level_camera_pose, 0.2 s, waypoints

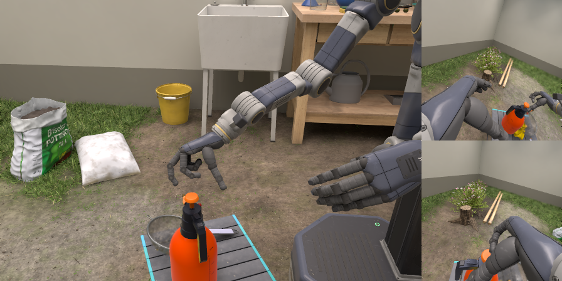R -51 492 731, -17 88 -44, -99 -17 3, 74, tips 36 -32 112, 19 31 95, 4 83 125, -9 33 67, -20 34 62. L 218 328 519, -51 59 62, 78 2 63, 96, tips 15 12 123, 21 -106 124, 4 -106 125, -13 -107 122, -28 -104 102. Camera 1165, 0 45 89, 100 0 0
R487623433483588456401483503074t500500500i500500500m500500500r500500500l500500500 L555582380449559562578502563096t500500500i500500500m500500500r500500500l500500500

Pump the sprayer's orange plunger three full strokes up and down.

R487628432483588456402483503074r499500500
